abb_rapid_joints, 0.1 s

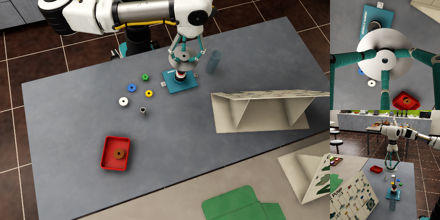R joints 103 24 -84 85 -82 102 -95, 529 -10 1083, 0 0 -100, 92 -39 0, 33, tips 0 -23 199, 20 13 199, -19 12 199. Torso joints 341. Base. Camera 934 -310 1791, -32 19 -93, 43 90 4
MoveAbsJ [103.2,24.0,-83.6,84.6,-81.7,101.6,-94.9], vmax, fine, tool0;
g_MoveTo 33.5;
Set_thumb [0.0,-22.9,199.2];
Set_index [20.3,12.5,199.4];
Set_middle [-19.3,11.8,198.9];
Set_torso [341.2];
Set_base [0.0,0.0,0.0];

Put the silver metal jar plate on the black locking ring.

MoveAbsJ [102.8,22.1,-84.0,89.7,-80.5,99.9,-88.0], vmax, fine, tool0;
g_MoveTo 18.5;
Set_thumb [0.0,-8.0,195.2];
Set_index [2.4,0.6,193.4];
Set_middle [-3.7,1.8,193.1];
Set_base [0.0,-0.2,0.0];
